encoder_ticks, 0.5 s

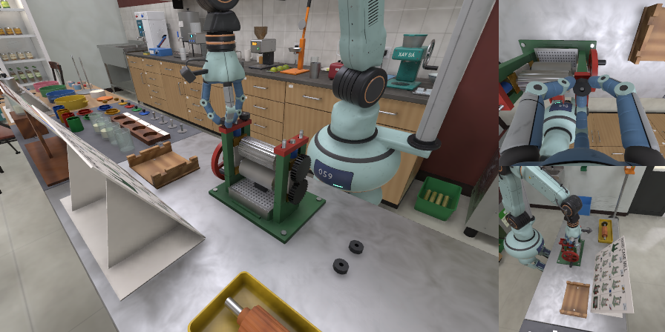R joints 19 6 102 4 63 99, 402 -133 227, -1 0 -100, -48 -88 0, 22, tips 0 -19 146, 17 10 146, -17 9 146. Torso joints 208. Base. Camera 751 278 424, -61 -59 -52, -69 72 -1
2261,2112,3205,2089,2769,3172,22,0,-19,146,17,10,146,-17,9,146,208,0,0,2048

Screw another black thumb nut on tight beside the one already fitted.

2260,2110,3207,2089,2766,3904,21,0,-20,146,18,10,146,-18,9,146,208,0,0,2048
